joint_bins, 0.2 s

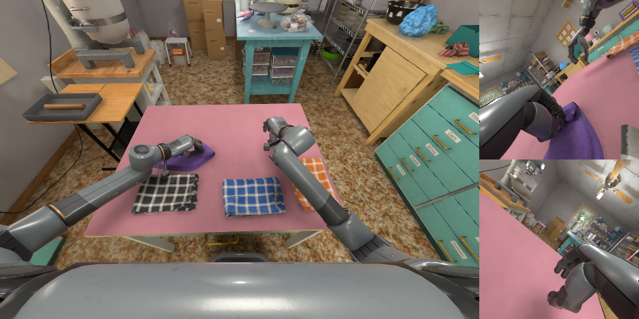R joints 11 26 -29 114 0 -57 36, 602 -123 203, 35 10 -93, 92 15 36, 36, tips 17 21 123, 26 72 125, 6 73 125, -15 73 121. L joints 11 62 -40 96 -43 18 94, 555 178 146, 33 -36 -87, -60 63 -49, 0, tips 16 -48 119, 25 -59 125, 6 -56 124, -13 -51 121. Torso joints 632. Base. Head 0 54. Camera 123 0 693, 58 0 -81, 0 -100 0

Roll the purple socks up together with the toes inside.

128 128 128 128 128 128 128 95 128 128 128 128 128 128 128 128 128 128 128 128 129 129 127 129 128 127 129 0 126 140 135 129 120 131 128 124 130 128 125 128 128 128 128 128 128 128
